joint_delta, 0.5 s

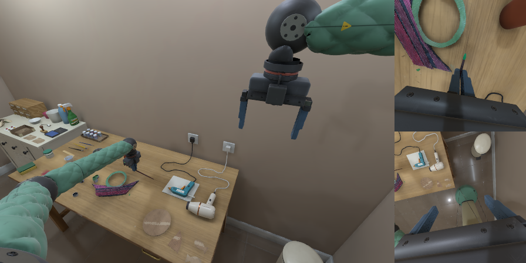R joints 118 30 -92 121 -63 88 -89, 542 26 703, 0 0 -100, 0 -100 0, 110. L joints 34 57 -41 63 62 -74 -93, 763 762 86, 2 7 -100, 100 -1 2, 5. Torso joints 887. Camera 147 41 918, 78 33 -53, 39 -92 0

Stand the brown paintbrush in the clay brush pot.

R500499500499500500500500 L560532446560314475557495
